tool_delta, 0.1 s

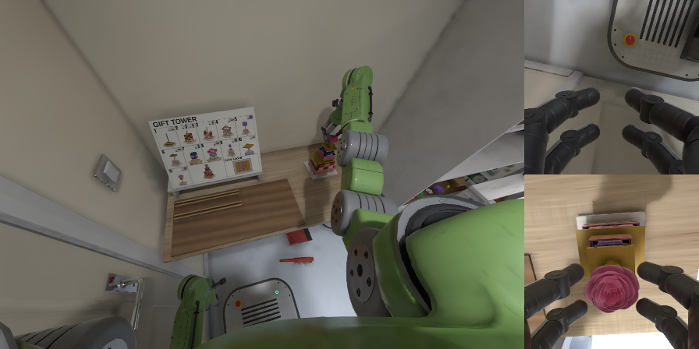R 324 538 612, 0 100 0, 98 0 20, 45, tips 19 -31 146, 18 30 147, -18 30 146, -18 -31 146. L -225 931 38, 0 100 0, 43 0 -90, 21, tips 18 18 146, 18 -18 147, -18 -18 147, -18 18 147. Base. Head -14 53. Camera 1622, 0 80 60, 100 0 0

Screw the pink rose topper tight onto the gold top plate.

R500500500500500500497t500502500i500497500m500498500r500502500 L500500500500500500501t500500500i500500500m500500500r500500500 B500500500
